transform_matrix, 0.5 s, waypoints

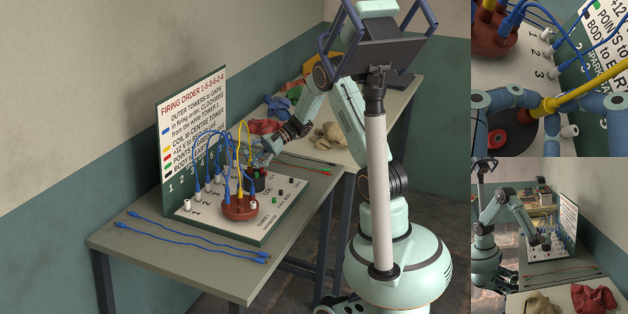R 469 -101 130, 50 76 -42, 86 -47 19, 14, tips 0 -19 132, 11 9 131, -9 9 131. Base. Camera -289 1432 1048, 41 -78 -47, -88 -47 0
matrix: 0.055 0.863 0.502 0.469 0.452 -0.470 0.758 -0.101 0.890 0.186 -0.416 0.130; gripper: 0.014; thumb: 0.000 -0.019 0.132; index: 0.011 0.009 0.131; middle: -0.009 0.009 0.131
base: 0.000 0.000 0.000

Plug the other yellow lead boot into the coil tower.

matrix: 0.242 0.905 0.351 0.466 0.736 -0.407 0.541 -0.101 0.632 0.127 -0.764 0.134; gripper: 0.031; thumb: 0.000 -0.023 0.132; index: 0.020 0.011 0.132; middle: -0.019 0.012 0.132
